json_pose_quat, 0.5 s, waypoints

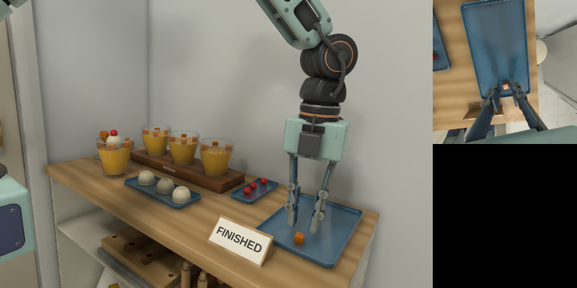R 465 -299 52, 0 0 -100, 13 -99 0, 26. Base. Camera -2 -445 298, 77 59 -25, 62 -78 6
{"arm": {"position": [0.465, -0.299, 0.052], "rotation": [0.000, 0.998, 0.067, -0.001], "gripper": 0.026}, "base": [0.000, 0.000, 0.000]}

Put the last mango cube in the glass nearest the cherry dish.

{"arm": {"position": [0.464, -0.297, 0.036], "rotation": [0.001, 0.998, 0.069, 0.002]}}
